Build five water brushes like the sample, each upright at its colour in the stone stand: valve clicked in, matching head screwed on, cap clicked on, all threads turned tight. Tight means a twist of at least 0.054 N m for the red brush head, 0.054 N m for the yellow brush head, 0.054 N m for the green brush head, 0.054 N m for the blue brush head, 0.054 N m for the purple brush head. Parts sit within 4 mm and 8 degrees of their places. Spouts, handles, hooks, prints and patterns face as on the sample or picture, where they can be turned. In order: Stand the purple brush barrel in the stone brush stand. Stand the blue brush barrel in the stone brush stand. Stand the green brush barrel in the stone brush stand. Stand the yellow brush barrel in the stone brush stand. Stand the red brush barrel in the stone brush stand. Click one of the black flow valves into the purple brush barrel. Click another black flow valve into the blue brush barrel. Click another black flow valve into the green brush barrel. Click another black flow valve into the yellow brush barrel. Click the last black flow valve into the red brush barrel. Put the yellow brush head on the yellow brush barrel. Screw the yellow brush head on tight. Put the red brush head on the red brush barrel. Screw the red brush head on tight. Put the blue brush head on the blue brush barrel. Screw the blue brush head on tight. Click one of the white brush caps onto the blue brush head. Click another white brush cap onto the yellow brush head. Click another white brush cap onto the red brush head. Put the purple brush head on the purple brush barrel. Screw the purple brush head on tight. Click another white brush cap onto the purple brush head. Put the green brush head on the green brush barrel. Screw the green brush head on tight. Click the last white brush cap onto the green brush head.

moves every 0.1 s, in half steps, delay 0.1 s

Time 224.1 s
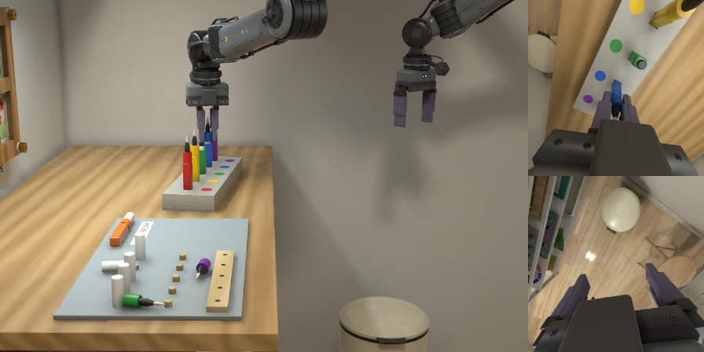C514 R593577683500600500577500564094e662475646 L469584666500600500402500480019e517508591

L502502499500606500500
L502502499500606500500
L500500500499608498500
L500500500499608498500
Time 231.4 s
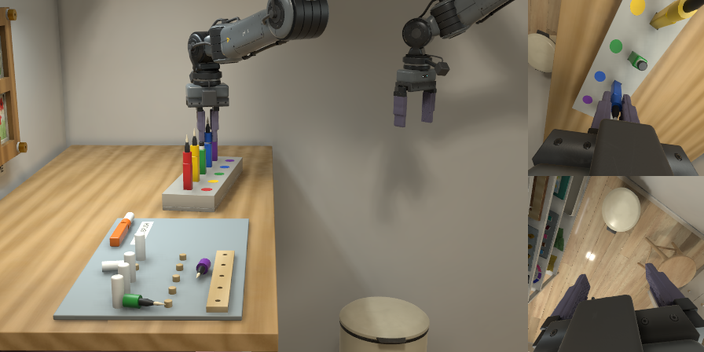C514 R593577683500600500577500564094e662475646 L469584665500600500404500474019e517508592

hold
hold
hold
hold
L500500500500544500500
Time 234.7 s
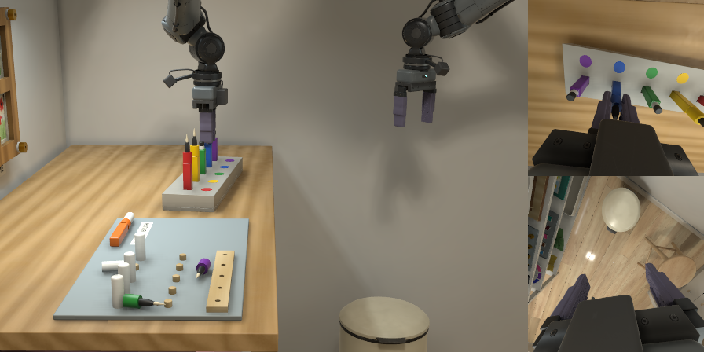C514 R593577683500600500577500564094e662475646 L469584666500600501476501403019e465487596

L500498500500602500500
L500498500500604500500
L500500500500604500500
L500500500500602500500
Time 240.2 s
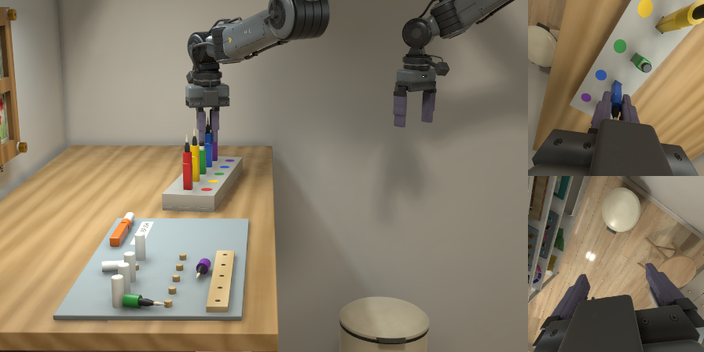C514 R593577683500600500577500564094e662475646 L469584666500600500403500475019e518508593

L500502500502602499500
L500502500502602499500
L502500499500602500500
L502500499500602500500
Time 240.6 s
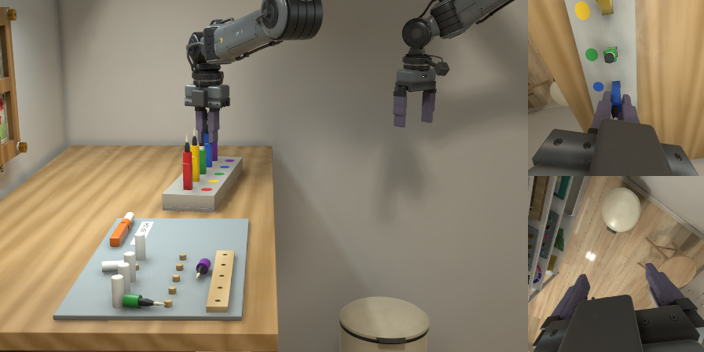C514 R593577683500600500577500564094e662475646 L469584666500600500413500550019e515508590

L500500500501602497500e471496497
L500502500501602497500
L500500500499602498500
L503500501499602498500
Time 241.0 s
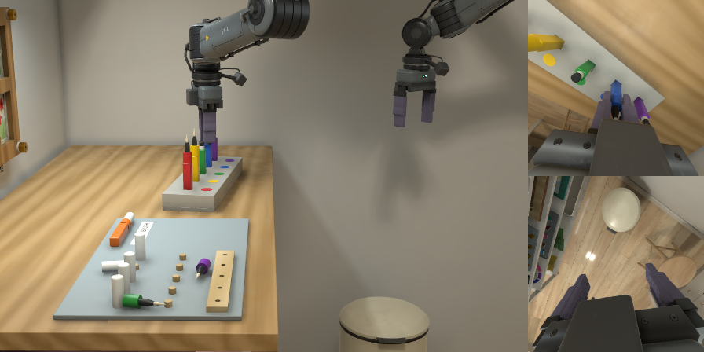C514 R593577683500600500577500564094e662475646 L469584666500600500465500594019e508508589

L503502501499602498500
L500502500499602498500
L500500500500602500500e446486505
L500500500500602500500
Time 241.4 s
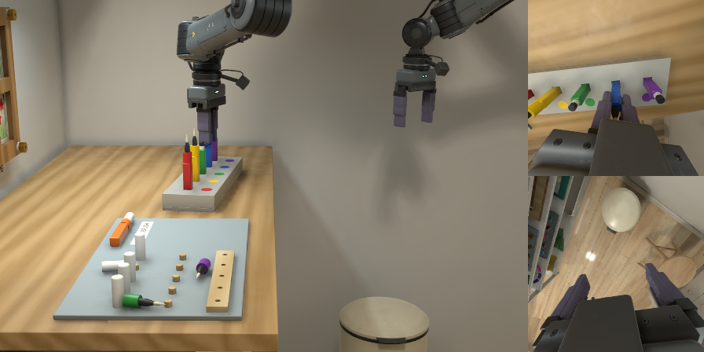C514 R593577683500600500577500564094e662475646 L469585666500600500542500591019e500506589

L500500500499602498500
L500500500499602498500
L500500500499602498500
L500500500499602498500
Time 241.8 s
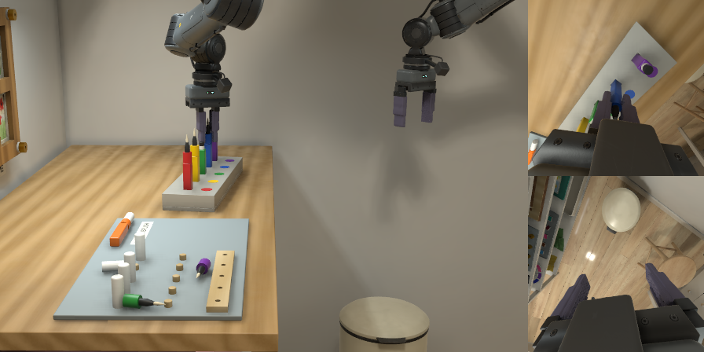C514 R593577683500600500577500564094e662475646 L469585666500600500597501525019e488502590

L500500500500602500500
L502500499500602500500
L502500499499602498500
L500500500499602498500
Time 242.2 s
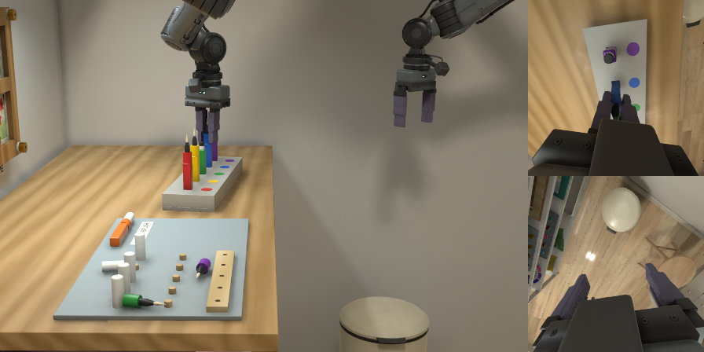C514 R593577683500600500577500564094e662475646 L469585666499600500586501449019e478497592

L500500500499602498500
L502500499499602498500
L502500499500602500500
L500500500500602500500
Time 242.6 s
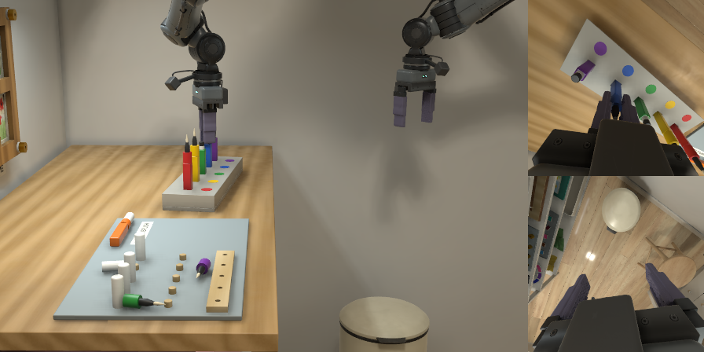C514 R593577683500600500577500564094e662475646 L469585666499600500525500403019e470491594

L500500500499604498500
L500500500499604498500
L500500500500602500500
L502500499500602500500
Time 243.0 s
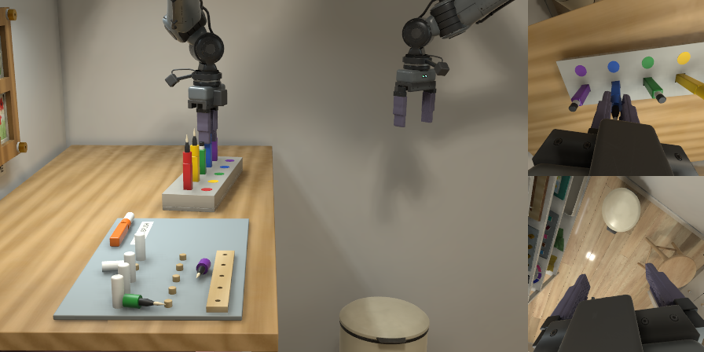C514 R593577683500600500577500564094e662475646 L469585666500600500449500414019e464485597

L502500499500602500500
L500500500499604498500
L500500500499604498500
L501500502500596500500
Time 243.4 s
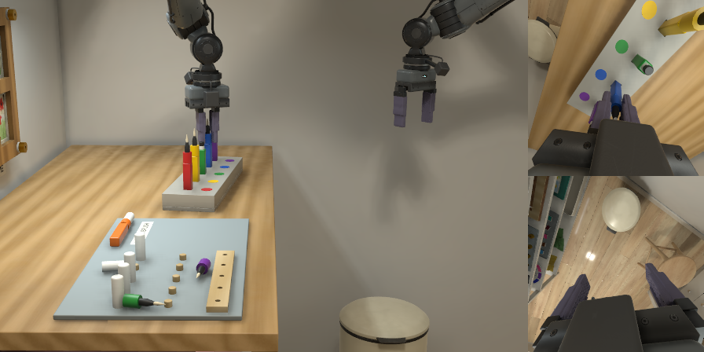C514 R593577683500600500577500564094e662475646 L469585665500600500403500475019e459479601

L501500502500560500500
L500500500500522500504
hold
hold
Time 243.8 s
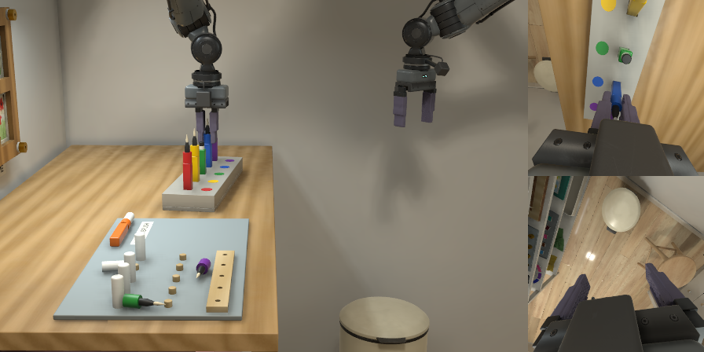C514 R593577683500600500577500564094e662475646 L469585666500600500401500511019e457476604

hold
hold
hold
L500500500500500500510
hold
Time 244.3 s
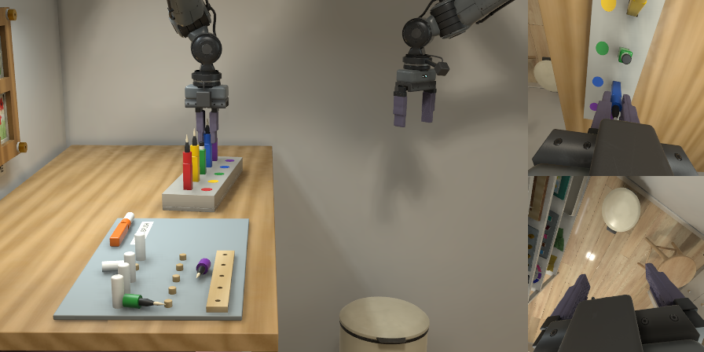C514 R593577683500600500577500564094e662475646 L469585666500600500401500511019e457476604

hold
hold
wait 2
L500468500
L501440497500498500500
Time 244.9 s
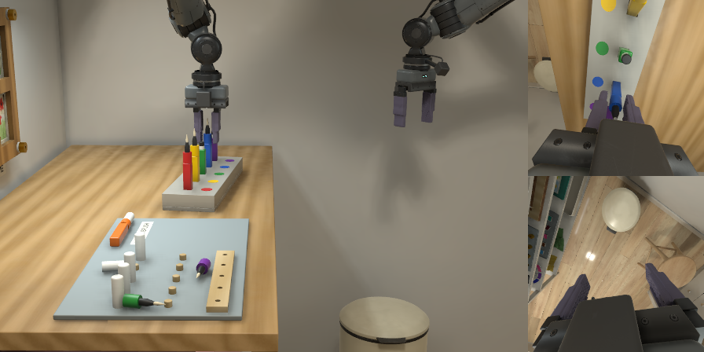C514 R593577683500600500577500564094e662475646 L469584665500600500401500511029e457476604

L494438479500486500500
L493454452500472500500
L491466421500466500500
L488476403500466500500
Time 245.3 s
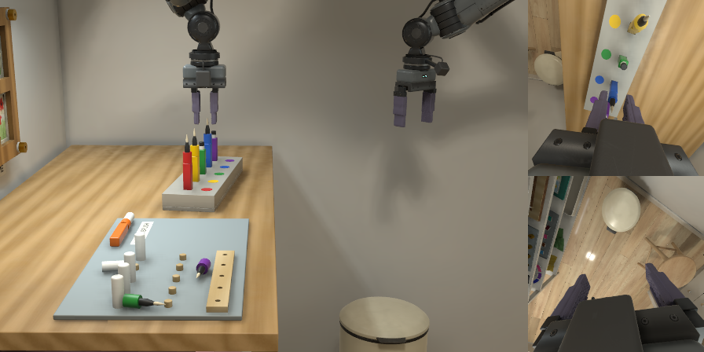C514 R593577683500600500577500564094e662475646 L468573661500600501400500500029e452471595

L486484395499468498500
L486490393499470498500
L486494393500472500500
L487496392500472500500
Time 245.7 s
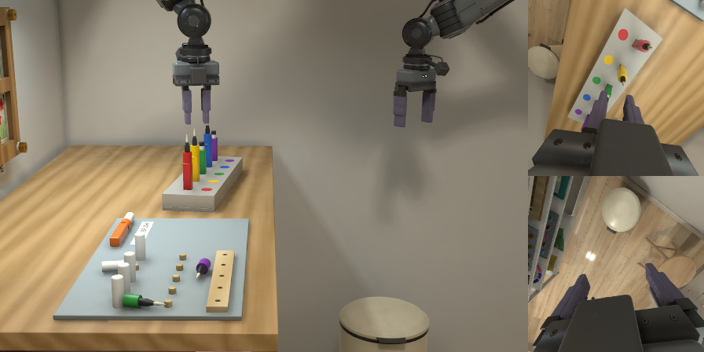C514 R593577683500600500577500564094e662475646 L465568635500600501404500473029e448467573

L487498392500472500500
L486500393500474500500
L486502393500474500500
L487504392500474500500
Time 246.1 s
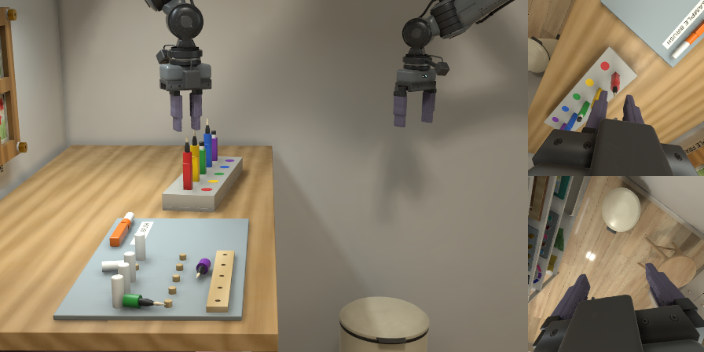C514 R593577683500600500577500564094e662475646 L462568611500600501411500454029e450460551

L487506392500474500500
L486508393500474500500
L486510395500476500500
L486512395500476500500
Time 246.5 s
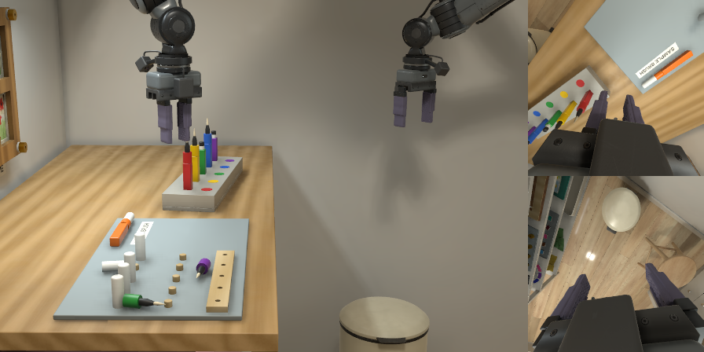C514 R593577683500600500577500564094e662475646 L459569587500600500422500437029e455449533

L486516393500474500500
L486518393500474500500
L486520395500472500500
L486522397500472500500
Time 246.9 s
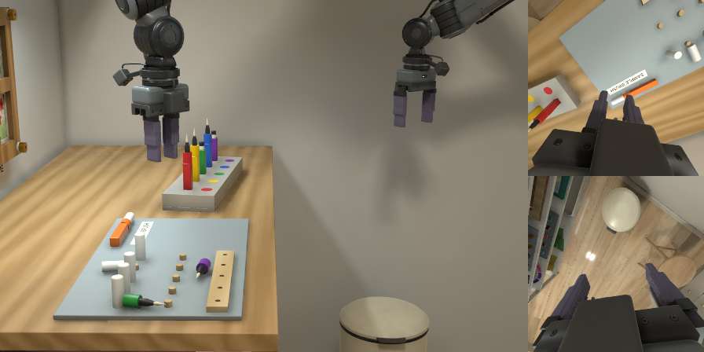C514 R593577683500600500577500564094e662475646 L456573564500600500436500423029e460440524

L486528399500472500500
L488536398500472500500
L488544403500470500500
L489552413500468500500
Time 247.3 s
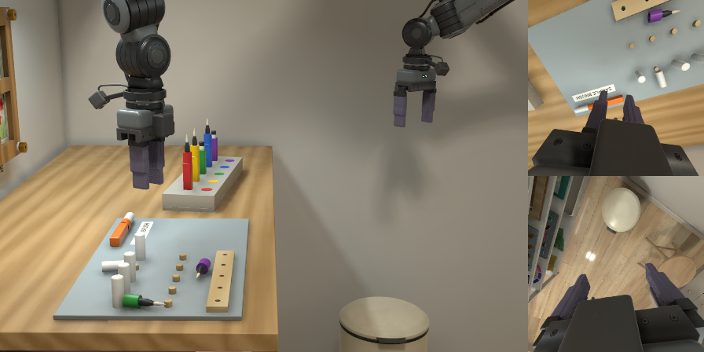C514 R593577683500600500577500564094e662475646 L453580541500600500455500411029e463438521

L492556441500472500500
L497554468498478501500
L498532487498486501500
L498510496
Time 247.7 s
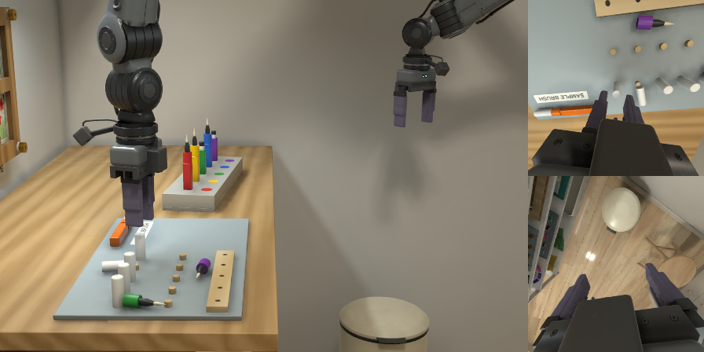C514 R593577683500600500577500564094e662475646 L451592530500600500473500404029e464447523

hold
hold
L502518504
L501536502
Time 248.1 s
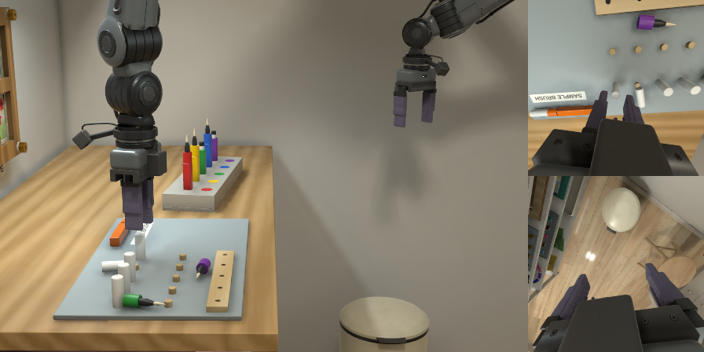C514 R593577683500600500577500564094e662475646 L451592530500600500474500403029e464448523

L501536502e497534520
L500526500
L498516501501502502500
L502510499
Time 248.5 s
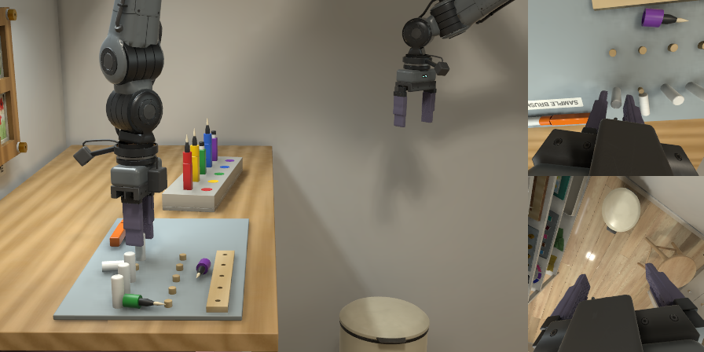C514 R593577683500600500577500564094e662475646 L451599530500600500474500404029e463454527

L501504497500500500500
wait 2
L501500502500500500471
hold
L498500501
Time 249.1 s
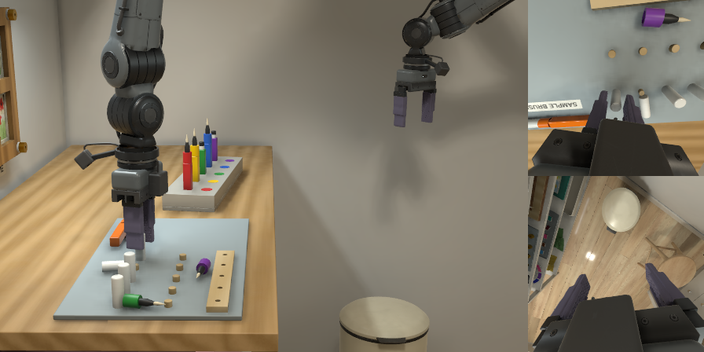C514 R593577683500600500577500564094e662475646 L451600530500600500473500404029e464456527

hold
hold
hold
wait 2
L500482500
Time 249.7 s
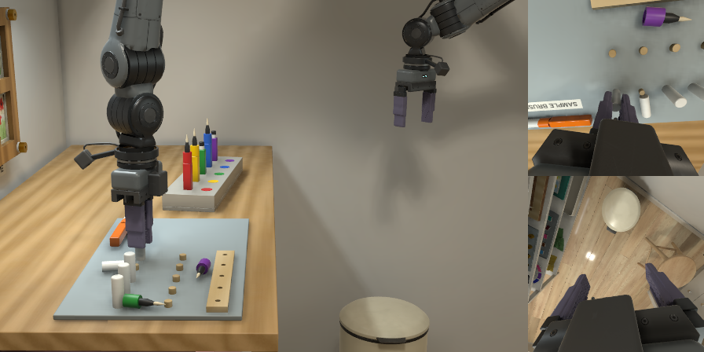C514 R593577683500600500577500564094e662475646 L451600530500600500473500404016e464456527

L502460504500498500500
L500438518500488500500
L505428540500478500500
L510432567500476500500
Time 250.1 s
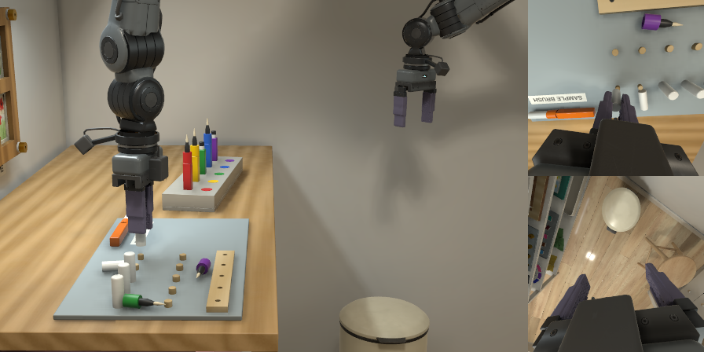C514 R593577683500600500577500564094e662475646 L451592532499600500477500403016e463448524

L512442586502474499500
L512450597502474499500
L513454599499476498500
L514460601499478498500
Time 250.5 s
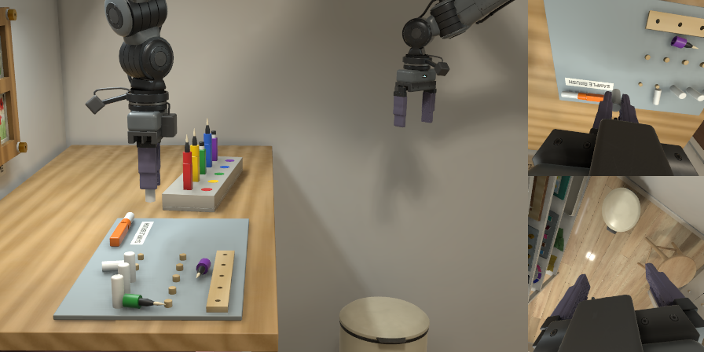C514 R593577683500600500577500564094e662475646 L454579549499600501497501400016e463439522

L513466604500478500500
L513470604500478500500
L513470604500478500500
L514472605500480500500
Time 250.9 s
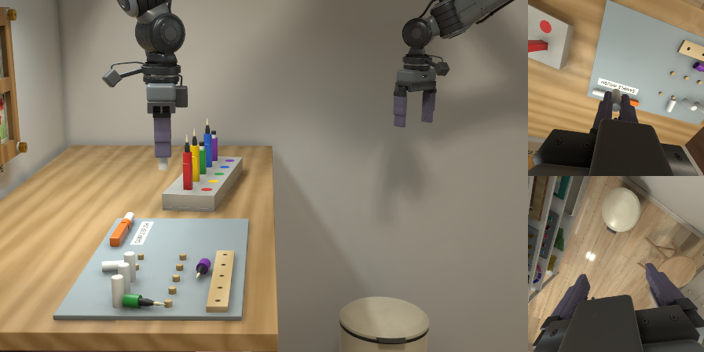C514 R593577683500600500577500564094e662475646 L457571571500600500514500401016e460441525

L514474605500480500500
L514476605500478500500e473544557
L514478605500478500500e471546566
L514480607500478500500e474548572
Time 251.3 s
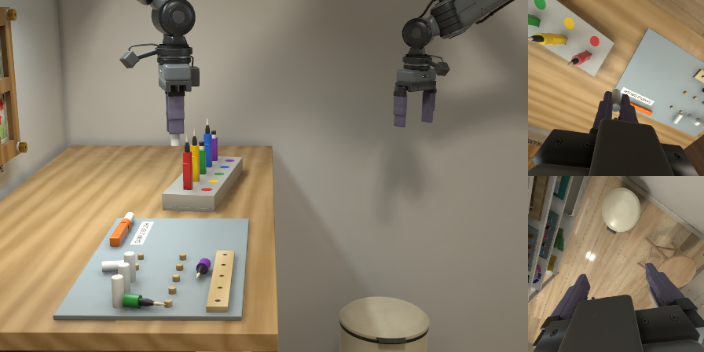C514 R593577683500600500577500564094e662475646 L460564595499600500530500404016e455450534

L514482607500478500500
L514484607500478500500
L513486608500478500500
L514488607500478500500
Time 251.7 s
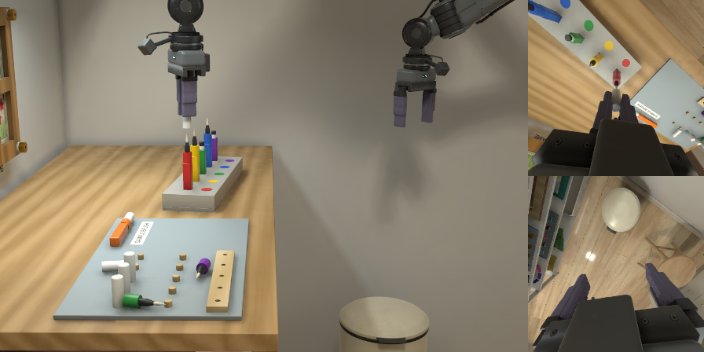C514 R593577683500600500577500564094e662475646 L463560618499600500545501411016e450461552

L514490607500476500500e488524607
L516492606500476500500e481500617
L513494608500476500500e482484624
L513502608500472500500e496490619
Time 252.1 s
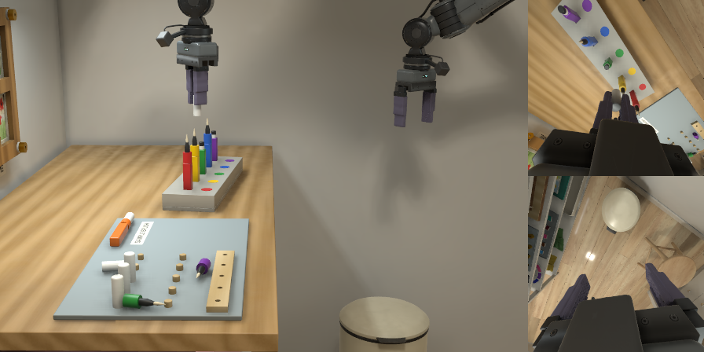C514 R593577683500600500577500564094e662475646 L466558642499600500560501420016e447466575

L514510601500470500500e513504604
L511520575500472500500
L508526546500478500500
L503518519500488500500
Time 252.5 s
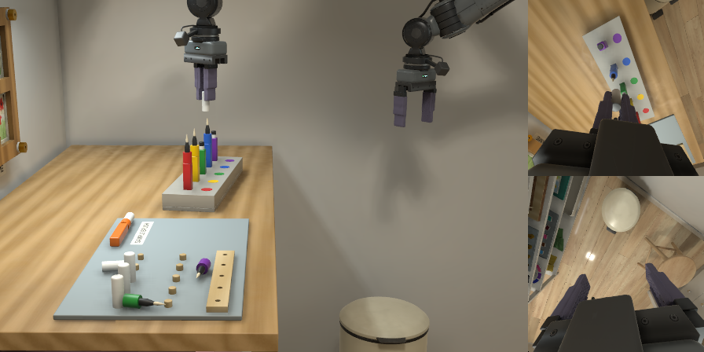C514 R593577683500600500577500564094e662475646 L468559662499600499574500433016e449466598

hold
hold
hold
L500514500502500499500
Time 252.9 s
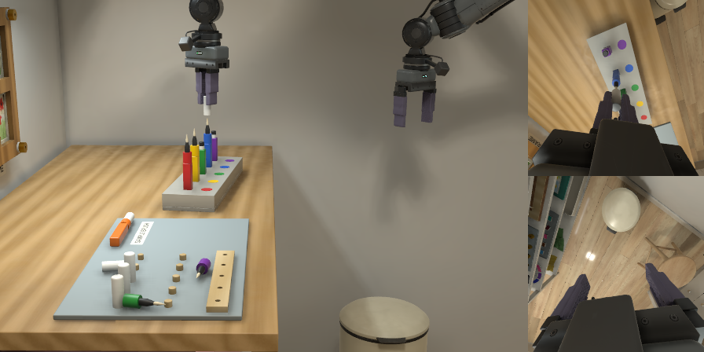C514 R593577683500600500577500564094e662475646 L469562666499600499579500439016e450467600

L500526500
L501534497
L500536500
L500532500
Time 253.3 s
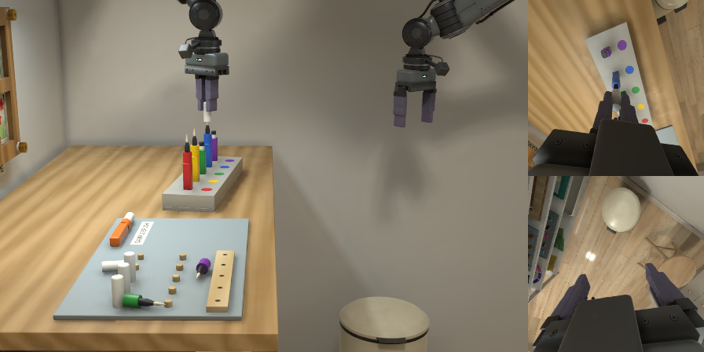C514 R593577683500600500577500564094e662475646 L469567666500600500579500439016e451469600

L500528500
L501524497
L503522496
L505524493
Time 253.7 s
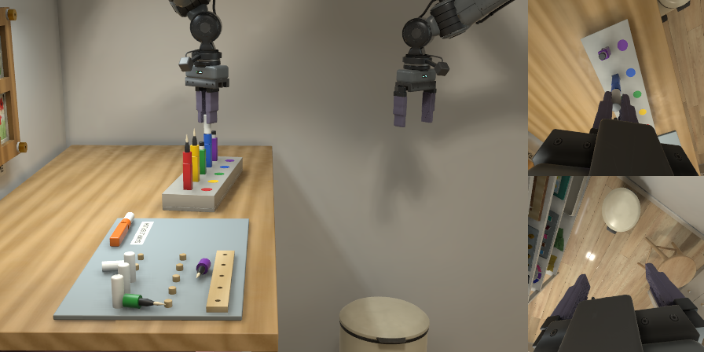C514 R593577683500600500577500564094e662475646 L469573666500600500579500439016e453472601

L507532487
L507532487
L506524490
L504508494
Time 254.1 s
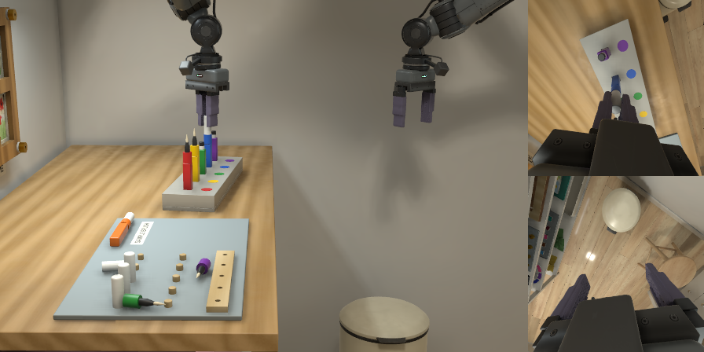C514 R593577683500600500577500564094e662475646 L469575666500600501579501439016e454473600

L499496498
L498486501
L498478501
L498484501
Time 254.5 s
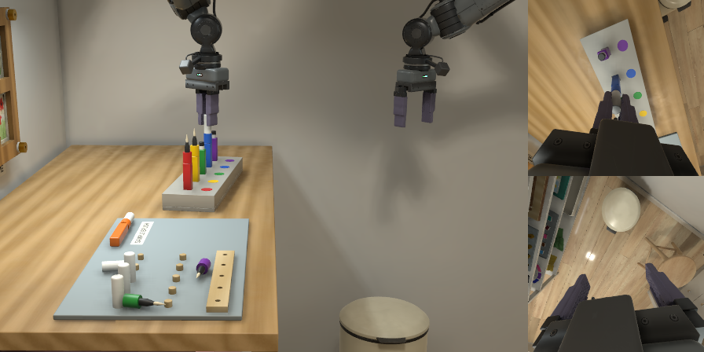C514 R594577683500600500577500564094e662475646 L469574666500600501579501439016e453472600

hold
hold
L500510500
L500520500500498500513
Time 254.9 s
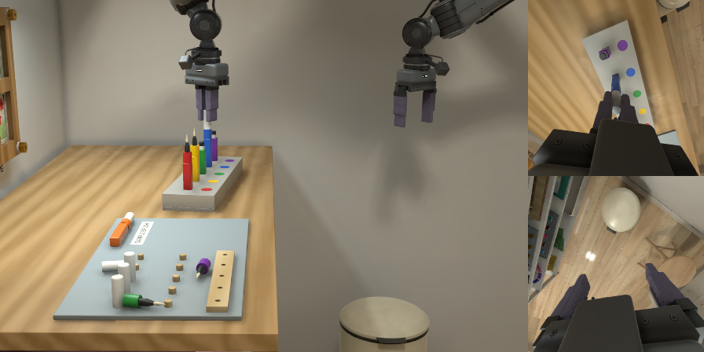C514 R593577683500600500577500564094e662475646 L469572666500600500579500439016e453472600

hold
L500504500
hold
hold
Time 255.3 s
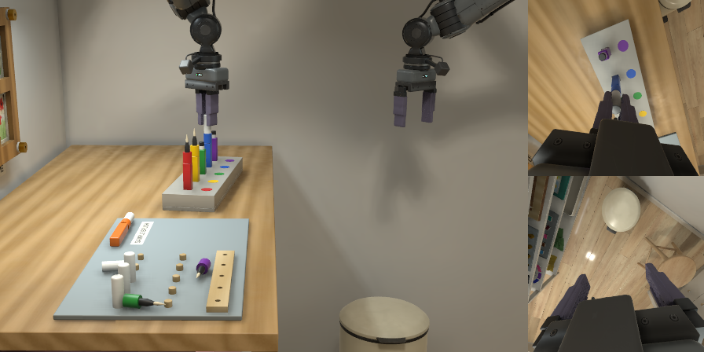C514 R593577683500600500577500564094e662475646 L469574666500600500580500439018e454473601

hold
L500496500
L500470500
L500444496500498500500
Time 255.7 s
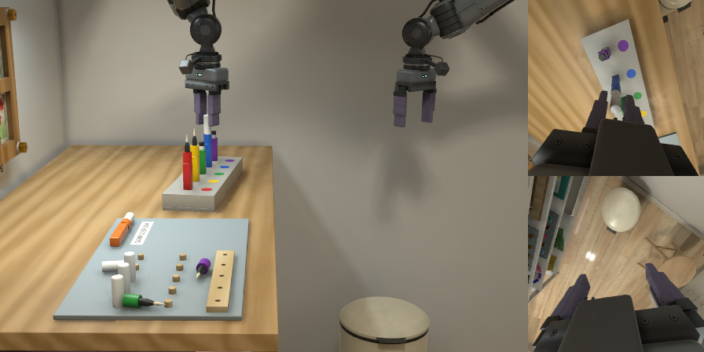C514 R593577683500600500577500564094e662475646 L469574666500600500580500439029e454473601

L496452475500486500500
L493476447500474500500
L492494419500468500500
L490498402500468500500e484488407
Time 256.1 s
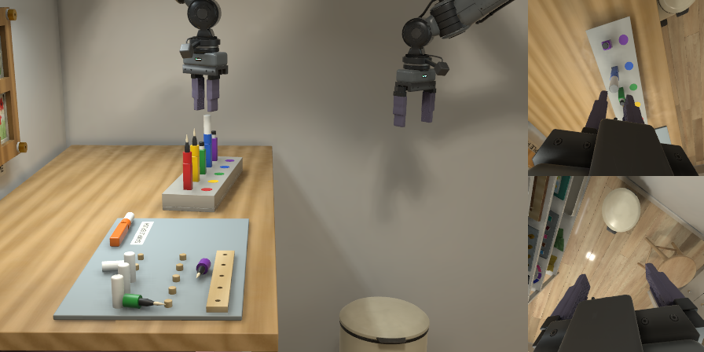C514 R593577683500600500577500564094e662475646 L468565660500600500585500448029e450470593

L488502394500472500500e487482401
L486506395500474500500
L488510394499474498500
L489508395499476498500
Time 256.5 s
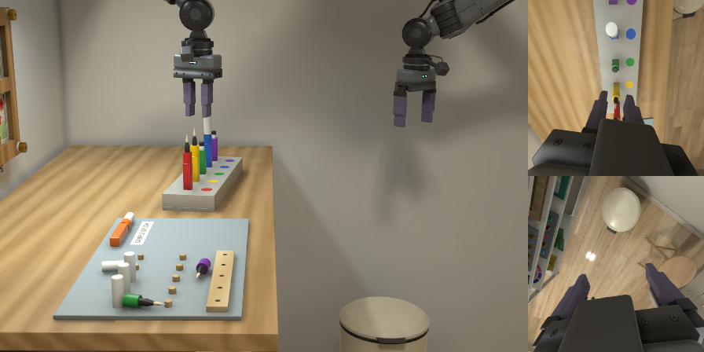C514 R593577683500600500577500564094e662475646 L466565638499600500595501468029e448467572

L489508395500478500500
L489510395500478500500
L488512394500478500500
L486512395500478500500
